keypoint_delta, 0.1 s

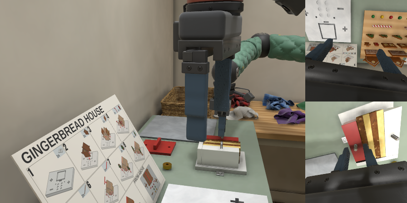R 236 356 936, -1 100 0, -31 0 -95, 34. L 71 106 340, 0 100 0, -43 0 -90, 110. Base. Camera 453, 0 25 97, 100 2 0

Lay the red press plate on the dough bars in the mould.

R486497506506500492495501507 L500500500 B500500500
